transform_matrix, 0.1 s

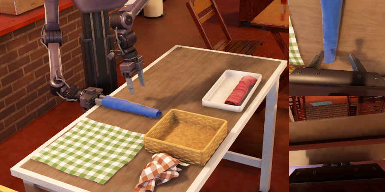R 494 -118 18, 78 63 1, -63 78 0, 18. L 575 -17 99, 14 11 -98, -64 77 0, 72. Base. Camera 2163 -546 905, -84 30 -45, 36 93 -6
right matrix: 0.004 -0.629 0.777 0.494 0.003 0.777 0.629 -0.118 -1.000 0.000 0.005 0.018; gripper: 0.018
left matrix: -0.760 -0.635 0.136 0.575 -0.625 0.772 0.112 -0.017 -0.177 0.000 -0.984 0.099; gripper: 0.072
base: 0.000 0.000 0.000

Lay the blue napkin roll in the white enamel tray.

right matrix: 0.003 -0.630 0.776 0.487 0.002 0.776 0.630 -0.110 -1.000 0.000 0.004 0.018; gripper: 0.010
left matrix: -0.765 -0.634 0.108 0.560 -0.628 0.773 0.087 -0.027 -0.139 -0.001 -0.990 0.092
